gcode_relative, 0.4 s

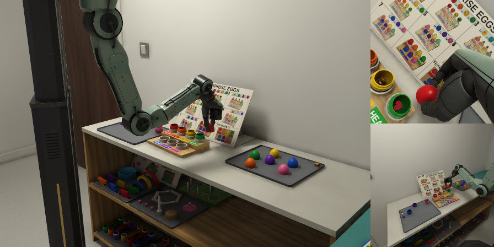R 561 257 874, 1 0 -100, 66 76 0, 19, tips 19 29 148, 20 82 150, 8 54 76, -13 52 67. Camera 45 -1455 1468, 21 93 -31, 97 -23 -1

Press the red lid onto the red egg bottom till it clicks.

G91 G1 X-70.5 Y86.5 Z6.1 A0.0 B0.0 C0.0 S3.9
